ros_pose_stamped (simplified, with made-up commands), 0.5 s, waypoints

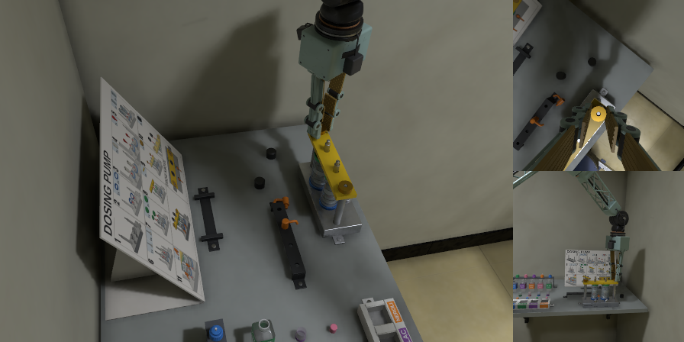R 310 -809 169, 0 0 -100, -87 -49 0, 28. Base. Camera 658 -42 885, -18 -66 -73, -98 22 4
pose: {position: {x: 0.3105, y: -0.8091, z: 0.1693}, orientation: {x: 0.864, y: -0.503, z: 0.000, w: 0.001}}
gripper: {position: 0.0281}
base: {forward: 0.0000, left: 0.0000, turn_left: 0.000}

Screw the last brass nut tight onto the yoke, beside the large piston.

pose: {position: {x: 0.3112, y: -0.8086, z: 0.1688}, orientation: {x: 0.885, y: -0.465, z: 0.000, w: 0.001}}
gripper: {position: 0.0431}
base: {forward: -0.0001, left: 0.0000, turn_left: 0.000}
